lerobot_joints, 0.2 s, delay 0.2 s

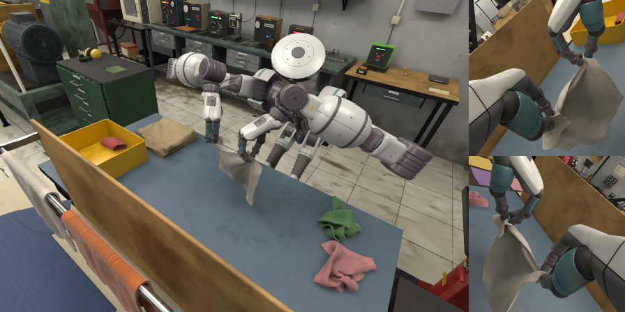R joints 143 46 -79 113 87 -75 37, 701 -63 296, 2 1 -100, 83 55 2, 1, tips 20 49 152, 29 71 154, 6 70 154. L joints 137 50 -72 114 86 -80 34, 698 109 291, 1 0 -100, -85 53 0, 0, tips 23 -50 152, 31 -70 154, 6 -66 153. Torso joints 266. Base. Camera 1312 462 825, -65 -45 -61, -60 80 5
{"right_j1.pos": 143.4, "right_j2.pos": 46.4, "right_j3.pos": -79.2, "right_j4.pos": 112.9, "right_j5.pos": 87.4, "right_j6.pos": -74.9, "right_j7.pos": 36.8, "right_grip.pos": 1, "right_thumb_x.pos": 19.7, "right_thumb_y.pos": 49.1, "right_thumb_z.pos": 151.8, "right_index_x.pos": 29.1, "right_index_y.pos": 70.6, "right_index_z.pos": 154.4, "right_middle_x.pos": 6.0, "right_middle_y.pos": 70.1, "right_middle_z.pos": 153.7, "left_j1.pos": 137.3, "left_j2.pos": 49.9, "left_j3.pos": -71.7, "left_j4.pos": 113.9, "left_j5.pos": 86.3, "left_j6.pos": -80.2, "left_j7.pos": 34.3, "left_grip.pos": 0, "left_thumb_x.pos": 22.7, "left_thumb_y.pos": -50.2, "left_thumb_z.pos": 152.0, "left_index_x.pos": 30.6, "left_index_y.pos": -69.8, "left_index_z.pos": 154.4, "left_middle_x.pos": 5.7, "left_middle_y.pos": -66.4, "left_middle_z.pos": 152.8, "t1.pos": 265.9, "forward.pos": 0.0, "left.pos": 0.0, "turn_left.pos": 0.0}

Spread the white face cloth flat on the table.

{"right_j1.pos": 144.0, "right_j2.pos": 49.5, "right_j3.pos": -77.3, "right_j4.pos": 120.1, "right_j5.pos": 89.0, "right_j6.pos": -77.2, "right_j7.pos": 40.8, "right_grip.pos": 0, "right_thumb_x.pos": 24.9, "right_thumb_y.pos": 74.1, "right_thumb_z.pos": 141.4, "right_index_x.pos": 28.8, "right_index_y.pos": 51.4, "right_index_z.pos": 146.6, "right_middle_x.pos": 6.4, "right_middle_y.pos": 61.4, "right_middle_z.pos": 149.5, "left_j1.pos": 138.0, "left_j2.pos": 51.7, "left_j3.pos": -70.2, "left_j4.pos": 121.0, "left_j5.pos": 87.8, "left_j6.pos": -82.3, "left_j7.pos": 39.8, "left_grip.pos": 0, "left_thumb_x.pos": 24.9, "left_thumb_y.pos": -74.7, "left_thumb_z.pos": 141.6, "left_index_x.pos": 29.5, "left_index_y.pos": -51.9, "left_index_z.pos": 147.2, "left_middle_x.pos": 6.2, "left_middle_y.pos": -60.8, "left_middle_z.pos": 150.0, "t1.pos": 265.4, "forward.pos": 0.1, "left.pos": -0.1, "turn_left.pos": 0.0}
